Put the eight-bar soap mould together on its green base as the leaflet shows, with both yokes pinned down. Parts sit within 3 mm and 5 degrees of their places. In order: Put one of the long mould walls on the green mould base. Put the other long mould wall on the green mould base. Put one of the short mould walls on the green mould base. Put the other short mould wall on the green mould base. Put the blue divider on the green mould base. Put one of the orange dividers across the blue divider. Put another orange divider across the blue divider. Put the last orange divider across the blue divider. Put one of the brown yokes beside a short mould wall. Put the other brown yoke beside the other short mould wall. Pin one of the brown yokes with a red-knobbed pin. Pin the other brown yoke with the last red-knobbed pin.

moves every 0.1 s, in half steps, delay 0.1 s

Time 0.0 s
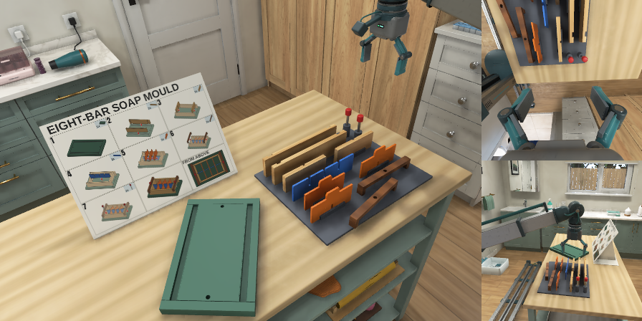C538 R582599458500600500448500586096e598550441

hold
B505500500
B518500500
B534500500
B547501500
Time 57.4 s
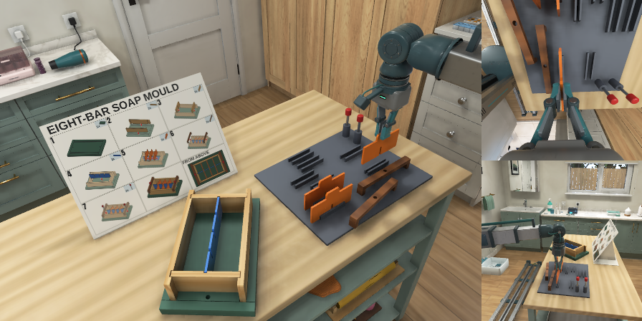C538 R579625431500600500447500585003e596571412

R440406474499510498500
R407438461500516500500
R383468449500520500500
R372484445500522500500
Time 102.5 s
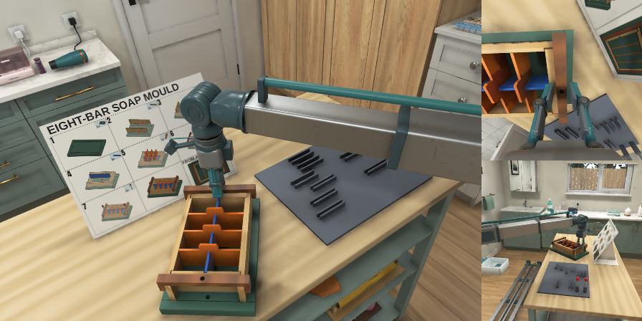C538 R474639403500600500507500600029e497583393

R519418515
R541404529500498500504
R567414549
R587432564500498500500
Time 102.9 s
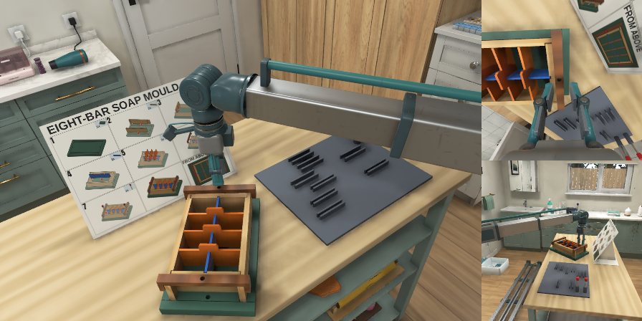C538 R478627405500600500507500600033e502570396

R602456575500496500500
R608472578
R612486581500496500500
R612494581
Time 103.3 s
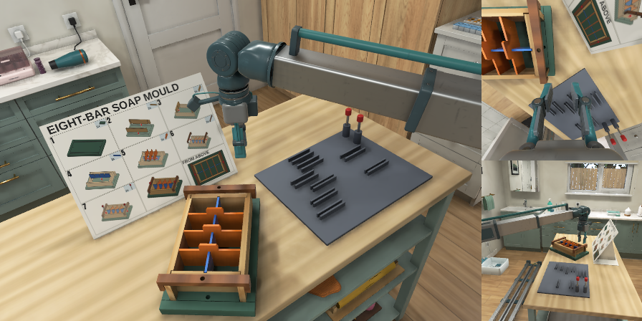C538 R494619418499600500505500600033e518565407

R611498584499496498500
R612500581
R612500583502496499500
R612500583502496499500
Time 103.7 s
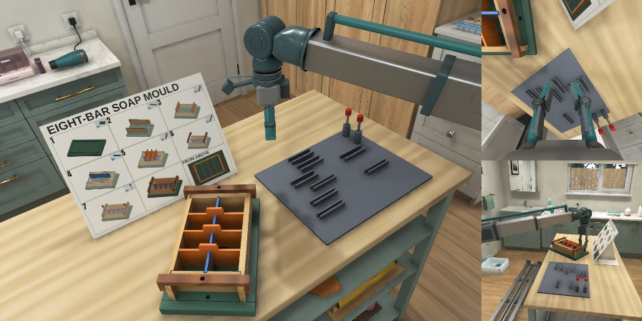C538 R513619431500600499503501600033e535565419

R612500583
R610500582500496500500
R612500581
R612500581500496500500
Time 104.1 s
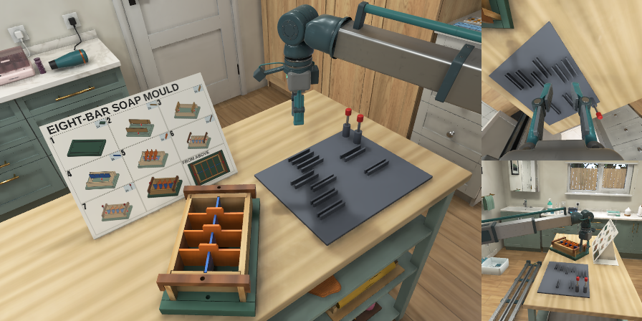C538 R531619445499600500501500600033e553565430

R612500581
R612502581501496497500
R612506583501496497500
R610512582
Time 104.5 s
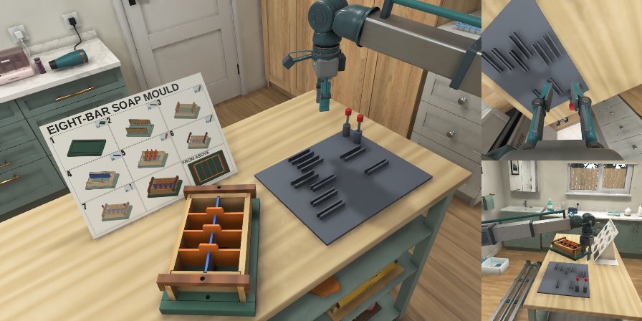C538 R550619459500600500499500600033e569565442

R599522574500496500500
R584530561
R556540541
R531542522
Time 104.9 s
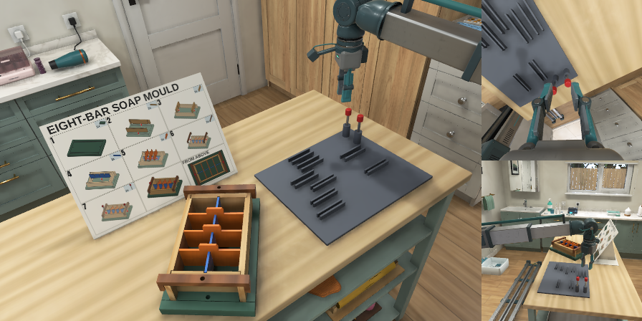C538 R566622471499600500497500600033e582569452

R513532509
hold
hold
hold
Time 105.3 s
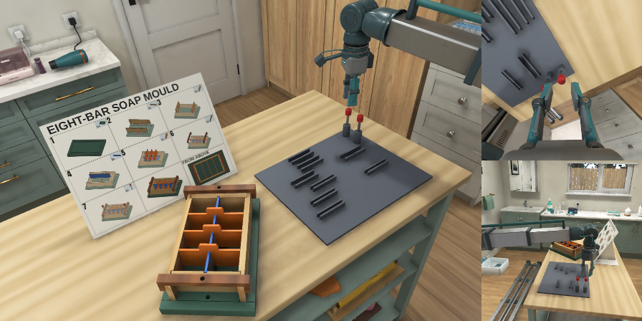C538 R569627472500600500497500600033e584573453

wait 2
R499518498
R497534499
R497546499
R500546500
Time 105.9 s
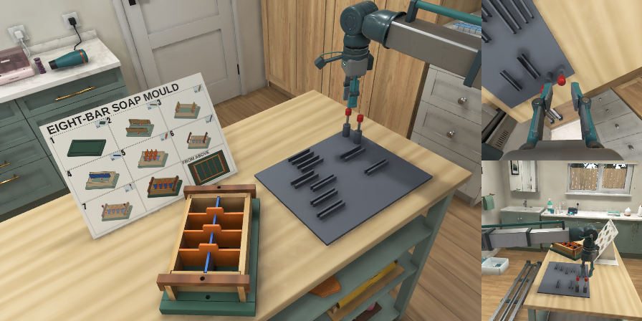C538 R568630472500600500497500600033e583577452

R500536500
R500526500
hold
hold
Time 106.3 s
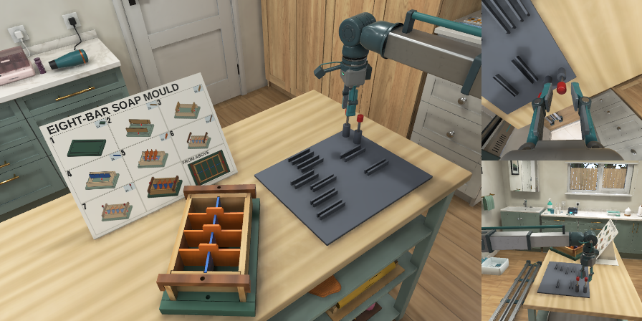C538 R568636472500600500497500600033e583581452

hold
R500500500500500500467
hold
hold
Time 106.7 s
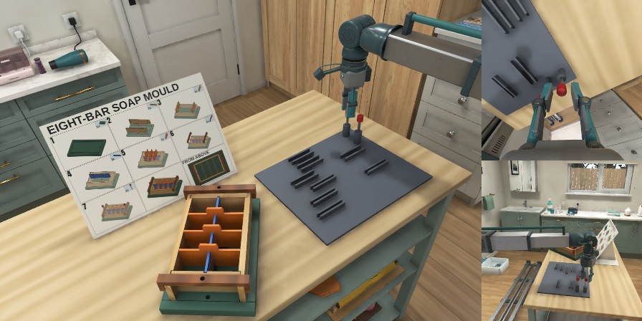C538 R568637472500600500497500600026e583581452

hold
hold
hold
hold
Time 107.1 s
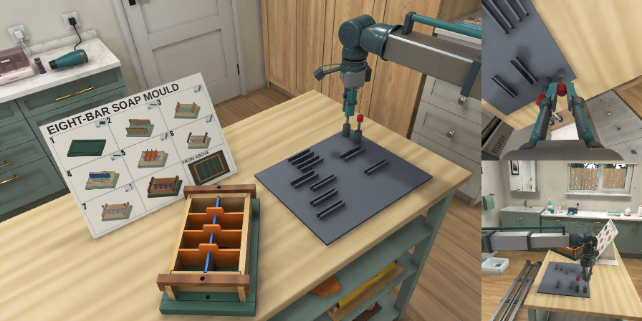C538 R568637472500600500497500600016e583581452

hold
R500476500
R500446500
R500408500
R499384498
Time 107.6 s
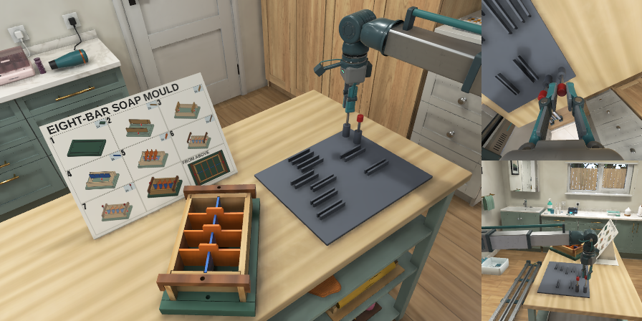C538 R568630472500600500497500600016e583575452

R492372493
R478376482
R447404461
R420436442
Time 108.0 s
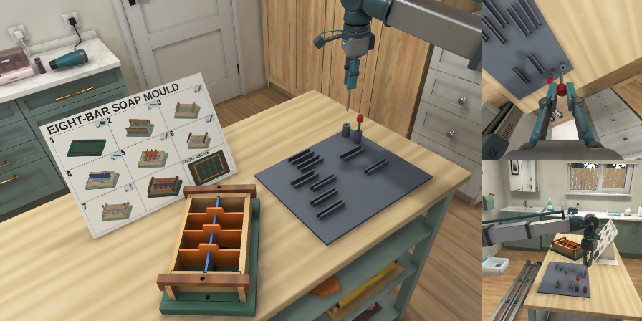C538 R565610470500600500497500600016e580557450

R398466425
R388482419
R387490416
R387494416
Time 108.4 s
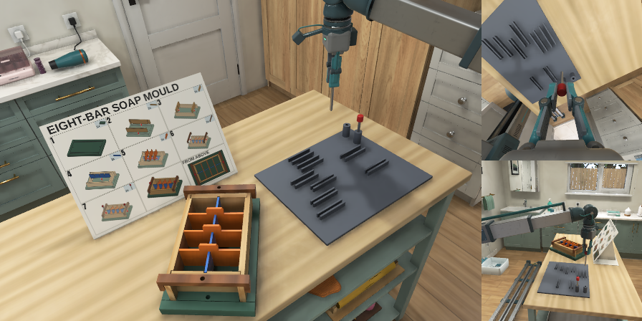C538 R548605457500600500497500600016e564553439

R387498416
R385500416
R385500416
R385500416
